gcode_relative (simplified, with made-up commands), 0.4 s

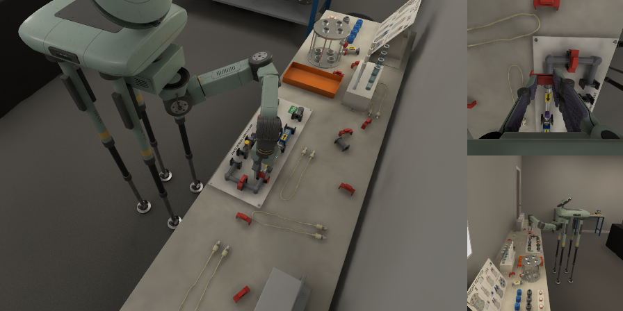R 647 -114 139, 1 0 -100, -100 5 -1, 27. Base. Camera 805 -709 1080, -25 53 -81, 91 41 -1

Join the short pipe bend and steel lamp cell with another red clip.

G91 G1 X-6.6 Y35.5 Z-28.3 A0.3 B-0.1 C-0.7 S0.1
